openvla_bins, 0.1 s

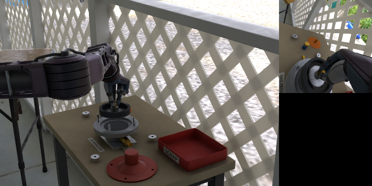R -77 29 1275, 3 93 37, 35 -35 87, 3, tips 13 30 104, 20 46 106, 5 47 105, -8 34 48, -18 34 44. Base. Camera 613, -3 -93 -36

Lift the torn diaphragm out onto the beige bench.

119 118 129 128 128 128 0 128 128 128 128 128 128 128 128 128 128 128 128 128 128 128 128 128 128
